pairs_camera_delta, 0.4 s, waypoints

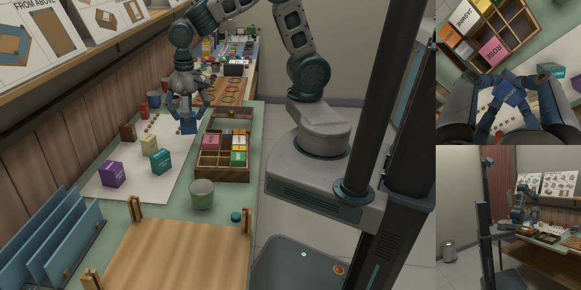R -99 -99 984, 2 84 54, -100 2 0, 50, tips 0 -33 158, 28 0 156, 0 36 157, -27 0 156. Base. Camera 600, -2 -84 -54

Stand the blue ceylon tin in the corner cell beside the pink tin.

position x=+78 y=-15 z=+33 rotation rx=+0.1 ry=+8.3 rz=+4.5 grip=-14 thumb thumb_x=+0 thumb_y=+9 thumb_z=-3 index index_x=-7 index_y=+0 index_z=-3 middle middle_x=+0 middle_y=-15 middle_z=-5 ring ring_x=+7 ring_y=+0 ring_z=-3 | base forward=+0 left=+0 turn_left=+0.0
